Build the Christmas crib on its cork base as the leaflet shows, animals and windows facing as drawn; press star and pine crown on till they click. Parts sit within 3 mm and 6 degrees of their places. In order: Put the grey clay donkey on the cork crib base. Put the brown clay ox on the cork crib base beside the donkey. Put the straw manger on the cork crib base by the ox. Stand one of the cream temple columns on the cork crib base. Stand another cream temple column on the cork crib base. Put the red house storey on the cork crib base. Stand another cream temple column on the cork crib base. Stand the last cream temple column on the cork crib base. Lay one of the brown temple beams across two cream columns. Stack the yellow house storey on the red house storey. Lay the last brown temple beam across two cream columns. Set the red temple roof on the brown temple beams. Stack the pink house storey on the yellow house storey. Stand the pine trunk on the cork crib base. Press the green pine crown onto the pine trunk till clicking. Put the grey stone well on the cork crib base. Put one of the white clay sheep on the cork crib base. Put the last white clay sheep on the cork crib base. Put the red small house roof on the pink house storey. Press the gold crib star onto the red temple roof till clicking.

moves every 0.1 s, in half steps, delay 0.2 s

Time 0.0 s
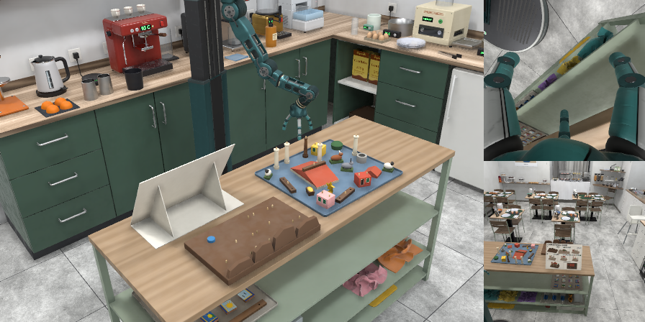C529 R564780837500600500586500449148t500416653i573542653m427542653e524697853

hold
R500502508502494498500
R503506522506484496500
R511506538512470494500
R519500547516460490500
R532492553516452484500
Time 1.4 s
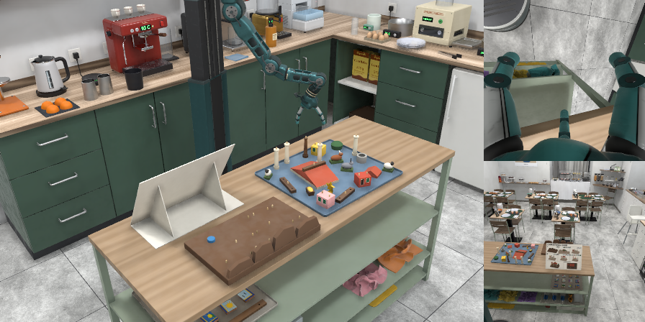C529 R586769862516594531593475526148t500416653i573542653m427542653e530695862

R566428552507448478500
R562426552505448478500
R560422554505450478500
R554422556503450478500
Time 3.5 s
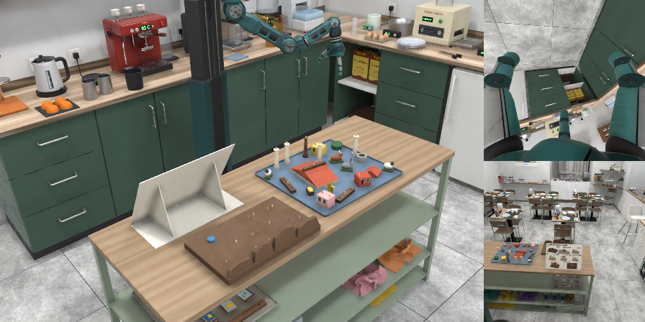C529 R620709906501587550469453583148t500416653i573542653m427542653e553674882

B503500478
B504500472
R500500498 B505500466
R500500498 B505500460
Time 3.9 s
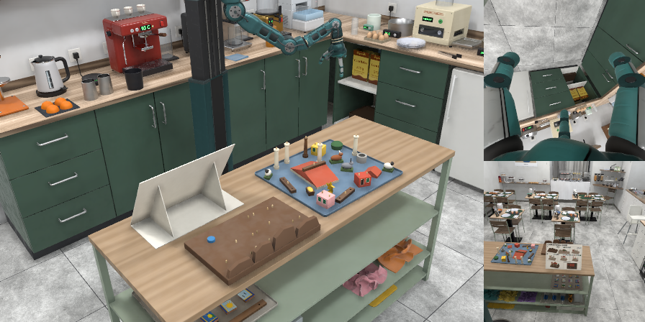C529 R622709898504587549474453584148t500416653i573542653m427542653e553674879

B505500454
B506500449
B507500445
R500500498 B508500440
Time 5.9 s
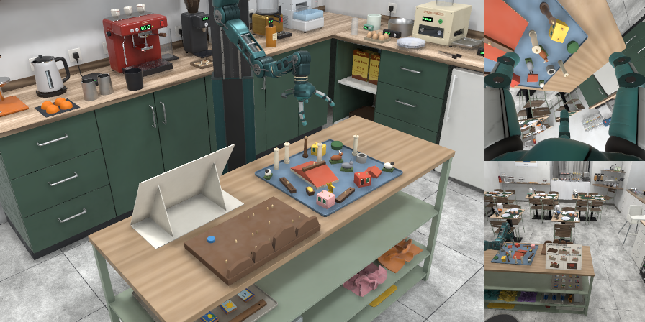C529 R568709741544587522559453565148t500416653i573542653m427542653e518674791

B510499417
B510499420
B510499422
B510499426
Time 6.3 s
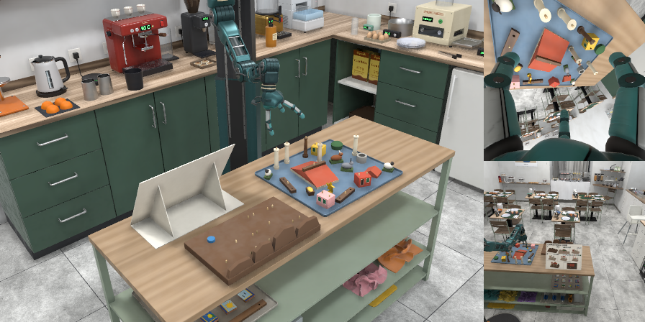C529 R533709717549587511573453549148t500416653i573542653m427542653e498674779

B509499429
B508499433
B508499438
B508499443
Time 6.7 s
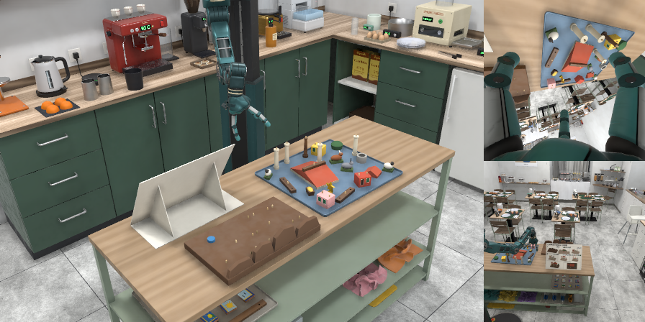C529 R500709705550587500582453532148t500416653i573542653m427542653e477674772

R502500502 B507499448
B506499452
B505499458
B504499464
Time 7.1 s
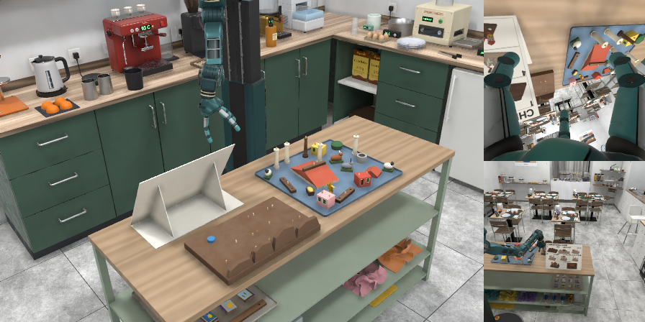C529 R473709700549587492586453518148t500416653i573542653m427542653e461674770

B504499470
R502498500 B503499475
B502499481
R502500500 B501499488
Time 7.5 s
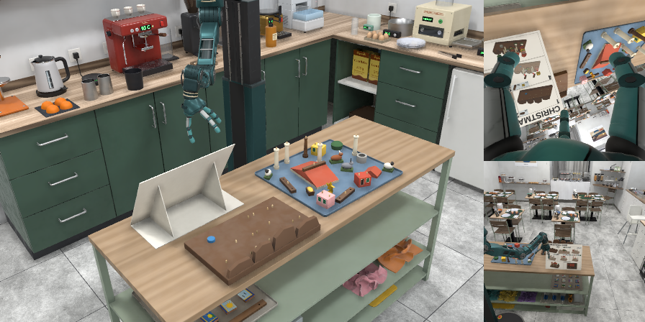C529 R456709699548587487588453509148t500416653i573542653m427542653e450674770

R504500500 B501499494
B505499498
B514499500
B527499502
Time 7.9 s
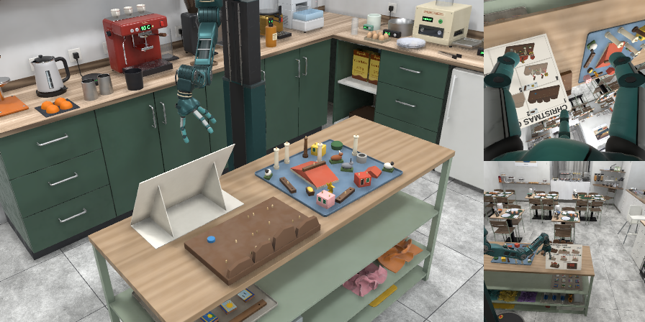C529 R451709699548587485588453507148t500416653i573542653m427542653e447674770

R492504496 B540500505
B551500507
B559500506
B564501506
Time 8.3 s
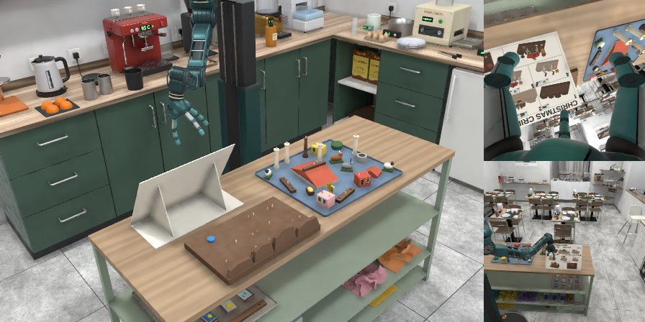C529 R441708692547587485588453506148t500416653i573542653m427542653e439674764

B566501506
B565501504
B560501503
B552501503
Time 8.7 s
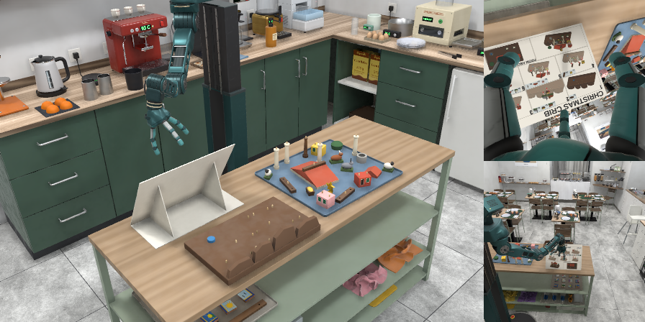C529 R422709673547587485588453506148t500416653i573542653m427542653e420674746

B543501502
B531501501
B518501500
hold
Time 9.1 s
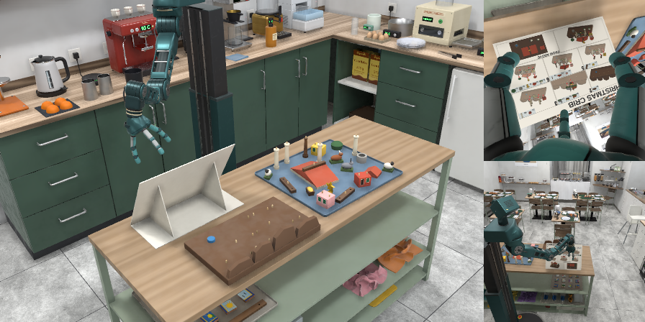C529 R407709658548587486588453507148t500416653i573542653m427542653e404674731

hold
hold
hold
hold
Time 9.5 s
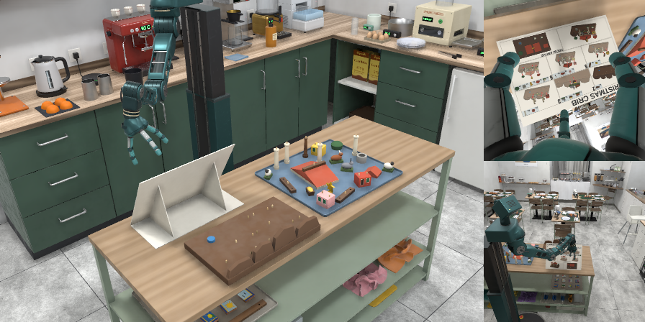C529 R406709657548587486588453507148t500416653i573542653m427542653e401674727

hold
hold
hold
hold
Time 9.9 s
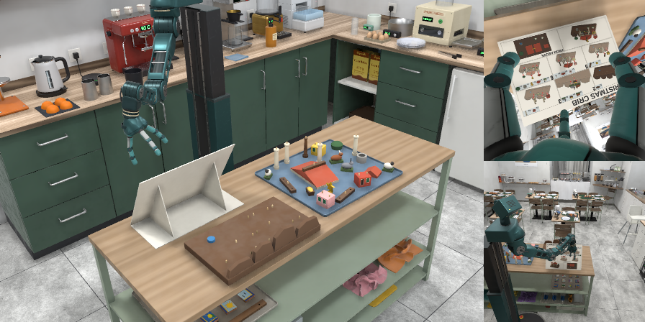C529 R405709656548587485588453507148t500416653i573542653m427542653e401674728

B500500497
B500500486
B500500475
R496500500 B500500474
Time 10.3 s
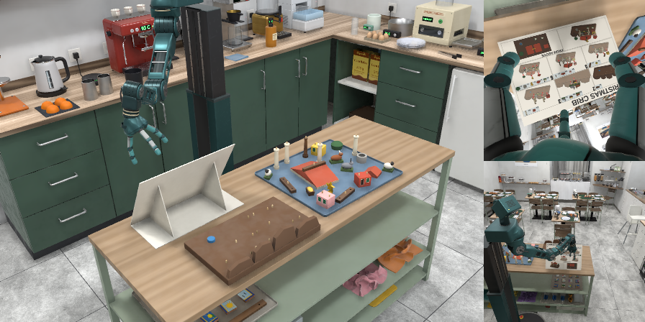C529 R405709657547587485588453506148t500416653i573542653m427542653e401674728

B500500485
B503500496
R504500500 B509500501
B515500501
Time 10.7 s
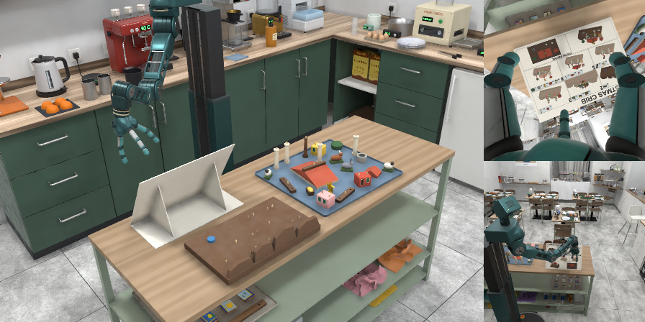C529 R395709658547587482588453501148t500416653i573542653m427542653e396674729

B521500500
B528500499
B534500499
B539500499
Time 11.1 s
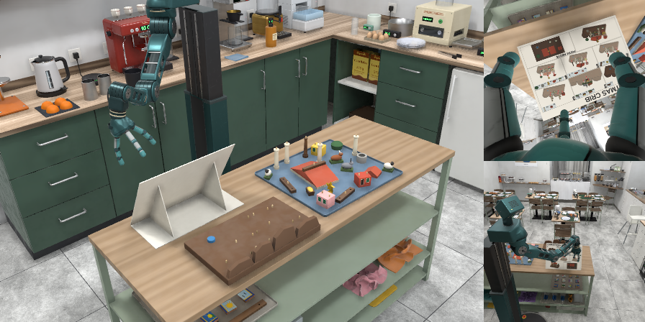C529 R391709654546587483588453502148t500416653i573542653m427542653e392674726

B544500499
B550500499
B555500499
B559500499
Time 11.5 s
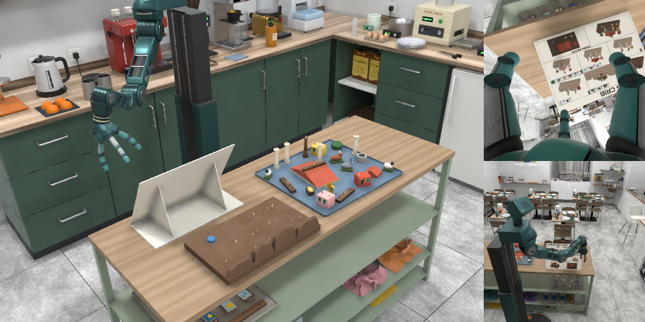C529 R378708643546587482588453501148t500416653i573542653m427542653e380674716

B563500500
B566500500
B569500500
B571500500
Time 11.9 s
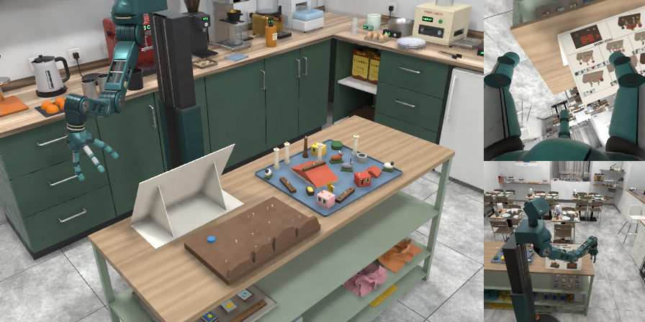C529 R358709627546587482588453501148t500416653i573542653m427542653e361674700

B574500500
B576500500
B577500500
B577500500
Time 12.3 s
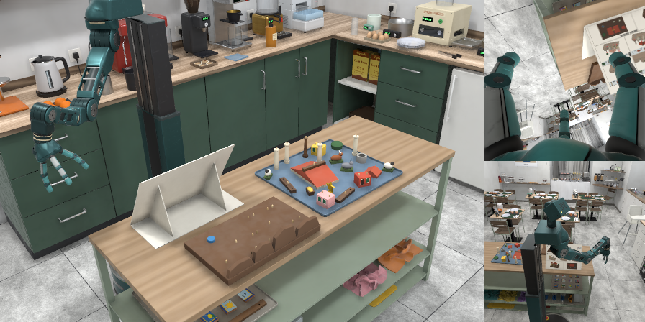C529 R335709608546587482588453501148t500416653i573542653m427542653e338674681

B576500500
B575500500
B575500500
B573500500
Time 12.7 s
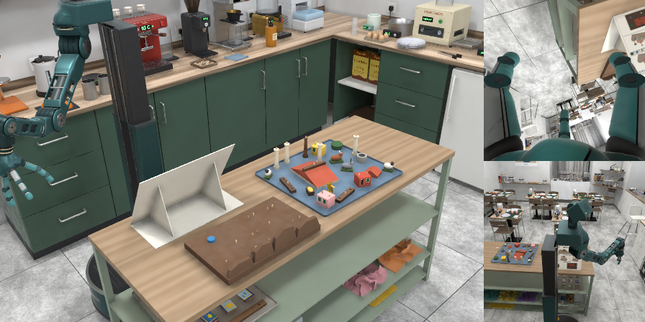C529 R310709587547587483588453501148t500416653i573542653m427542653e313674661

B571500500
B568500500
B564500500
B560500500
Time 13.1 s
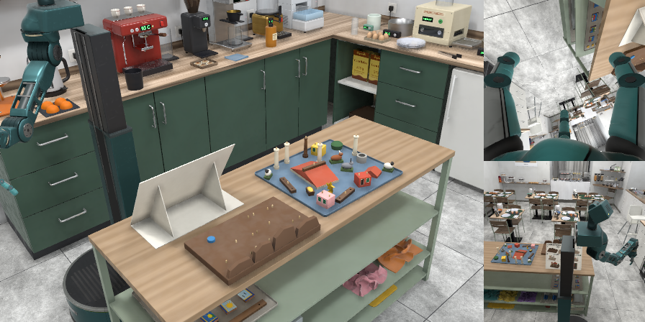C529 R286709567547587483588453501148t500416653i573542653m427542653e289674641

B557500500
B553500501
B547500501
B541500500
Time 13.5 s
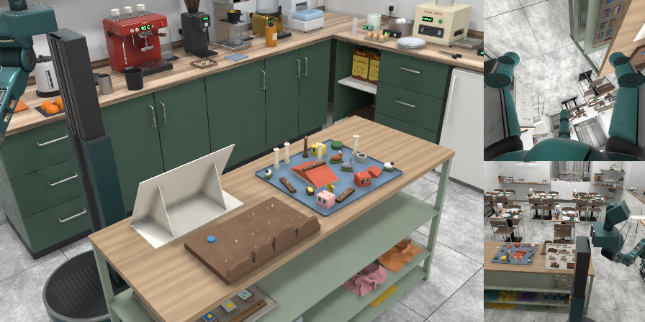C529 R267709552547587483588453501148t500416653i573542653m427542653e270674624

B536500500
B531500500
B525500500
B518500500
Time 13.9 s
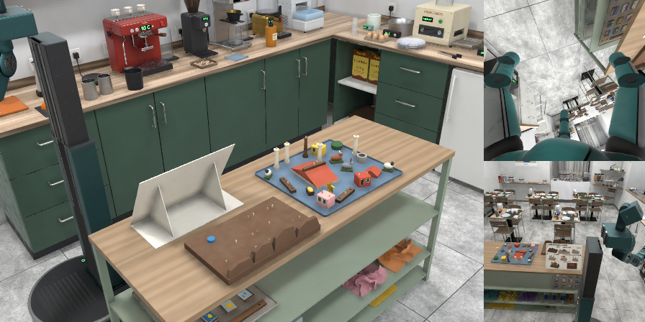C529 R254709541547587483588453501148t500416653i573542653m427542653e256674613

B512500500
hold
B503500503
B505500509
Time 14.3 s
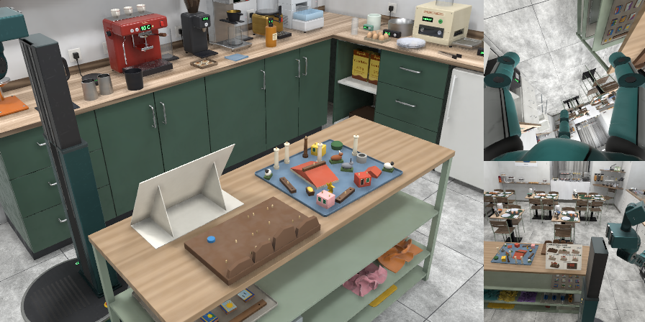C529 R249709536547587483588453501148t500416653i573542653m427542653e249674608

B511500516
B516500524
R498504494 B521500530
B525501537
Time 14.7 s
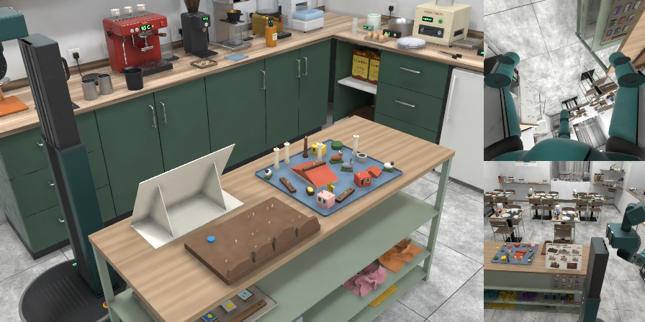C529 R252708534547587484588453504148t500416653i573542653m427542653e249674605

B530501543
B534501549
B538502554
R500500498 B542502561
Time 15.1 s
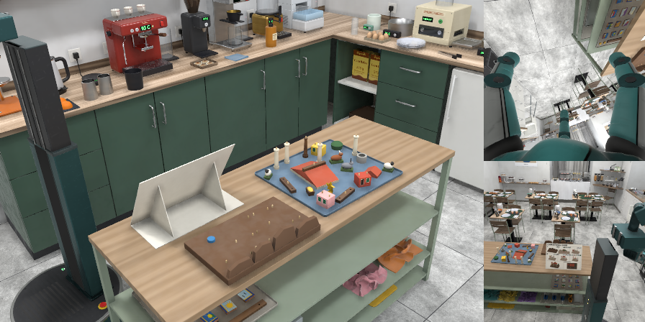C529 R261709524548587489587453514148t500416653i573542653m427542653e251674596

B546503565
B549503569
B552503574
B554504577
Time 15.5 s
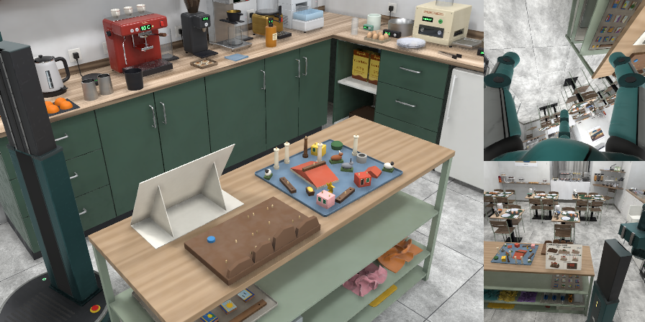C529 R278708511550587498583453529148t500416653i573542653m427542653e254674581

B556504582
B558505583
B560505584
B561505585
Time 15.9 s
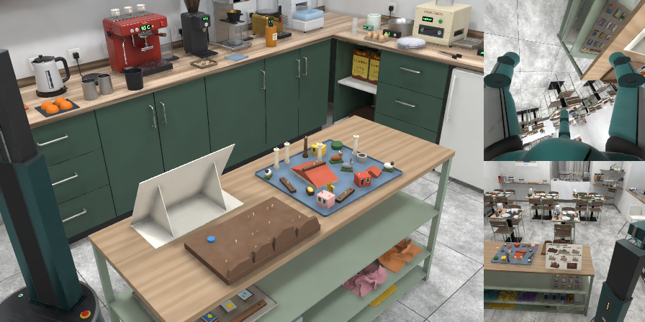C529 R302708500549587510574453548148t500416653i573542653m427542653e264674562

B561505585
B561505587
R504500502 B561505587
B561505586
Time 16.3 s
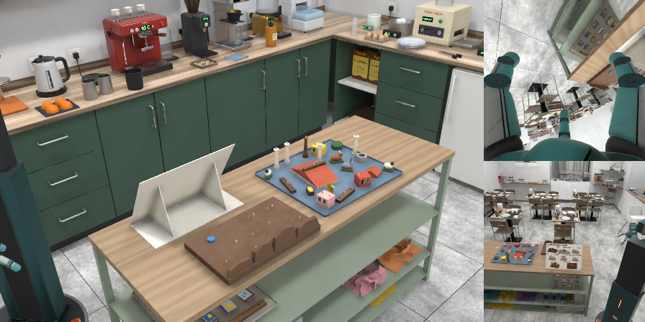C529 R332709493545587522560453565148t500416653i573542653m427542653e278674544

B559505584
B558505582
B556505579
R500500502 B554505576
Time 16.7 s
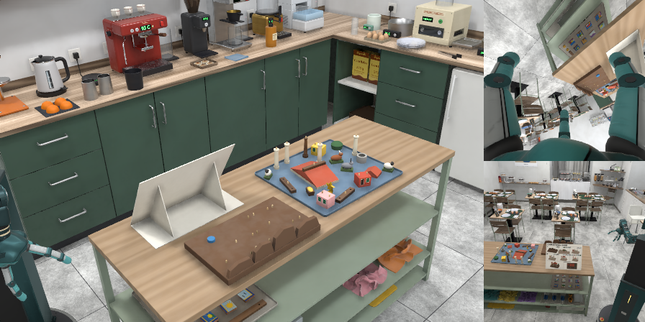C529 R362709495538587532542453578148t500416653i573542653m427542653e297674531

B551504572
B549504567
R500500500 B545503562
B541503558
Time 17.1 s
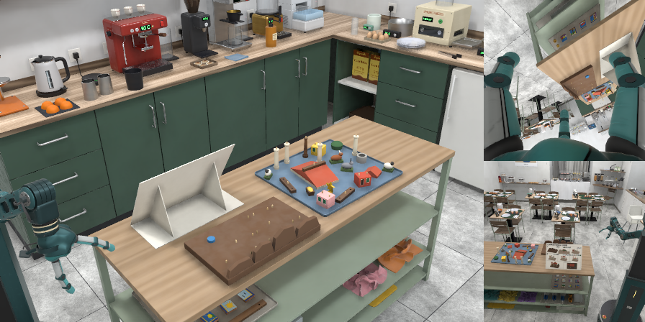C529 R387709502530587540524453585148t500416653i573542653m427542653e317674523

B537503552
R498498502 B534503547
B529502539
B524502532
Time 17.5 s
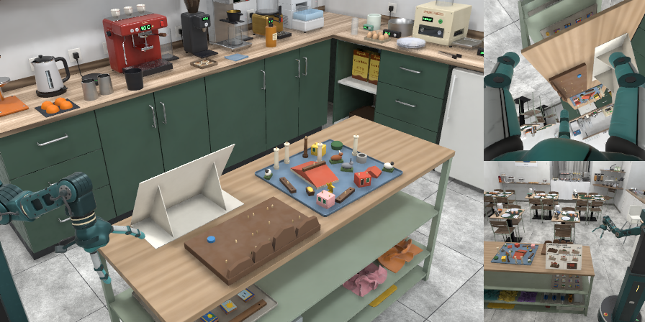C529 R405709512522587544509453588148t500416653i573542653m427542653e333674520

B520501525
R496498500 B515501519
B510501512
B505501507
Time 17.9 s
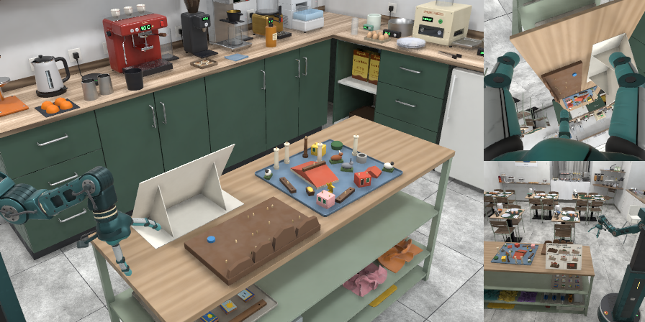C529 R415709518518587546500453588148t500416653i573542653m427542653e343674519

R498498500 B503501503
B507501502
B514501502
B522501499
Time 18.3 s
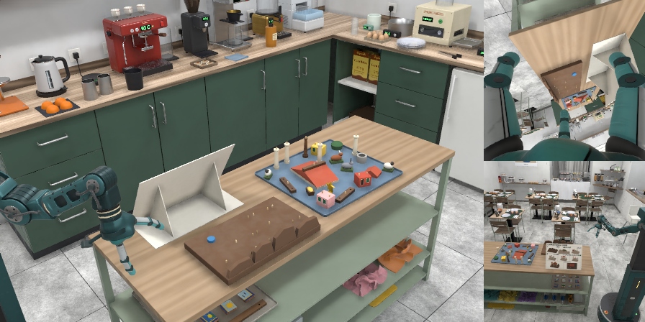C529 R416709518518587546499453588148t500416653i573542653m427542653e345674518

B529501495
B537500492
B543500490
B549500491
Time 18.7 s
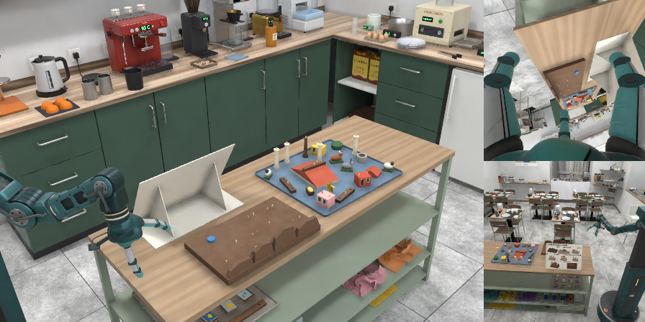C529 R423709513517587547497453588148t500416653i573542653m427542653e351674513

B554499491
B559499491
B564499492
B568499494
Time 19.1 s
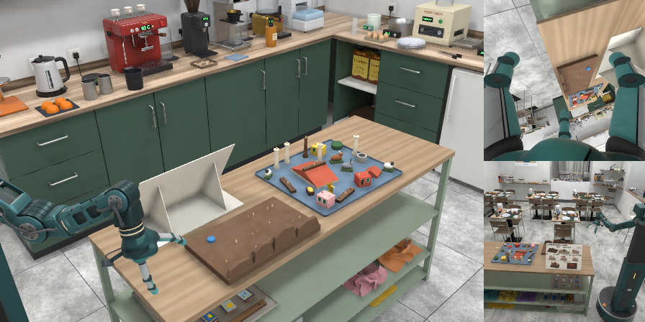C529 R436708496517587546498453588148t500416653i573542653m427542653e364674498

B571498494
B573498495
B574498497
B575498499
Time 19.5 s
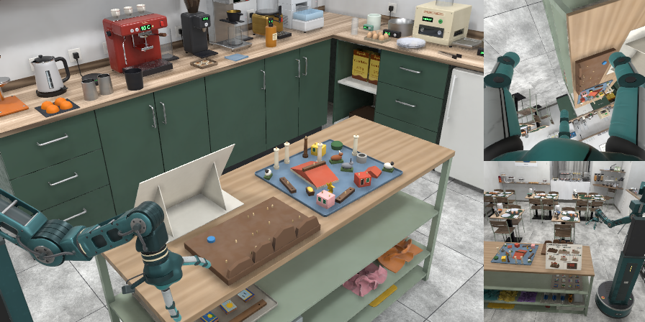C529 R455709473517587546499453588148t500416653i573542653m427542653e381674476

B575498499
B574498501
B573499502
B570499503
